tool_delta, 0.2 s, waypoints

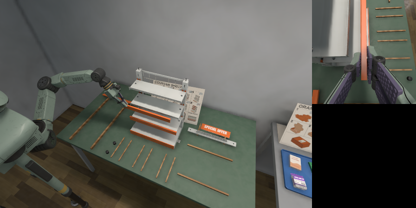R -227 745 756, 55 81 -21, -42 5 -90, 10. Base. Camera 1796, -2 70 71, 100 2 0

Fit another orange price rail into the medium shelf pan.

R534488518494499494490 B500500500
